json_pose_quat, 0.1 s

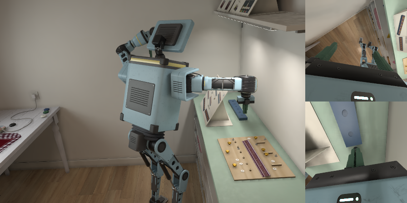R 492 -410 872, -1 1 -100, 65 -76 -1, 2. L 380 338 1248, 0 0 -100, 0 -100 0, 110. Base. Camera -1073 -1119 1670, 63 68 -37, 70 -71 -10
{"right": {"position": [0.492, -0.410, 0.872], "rotation": [0.004, -0.938, -0.348, 0.003], "gripper": 0.002}, "left": {"position": [0.380, 0.338, 1.248], "rotation": [0.002, -1.000, 0.000, -0.001], "gripper": 0.110}, "base": [0.000, 0.000, 0.000]}

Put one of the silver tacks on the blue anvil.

{"right": {"rotation": [0.005, -0.938, -0.348, 0.002], "gripper": 0.000}, "left": {"position": [0.379, 0.338, 1.249], "rotation": [0.002, -1.000, 0.000, -0.002]}, "base": [0.013, 0.013, 0.007]}
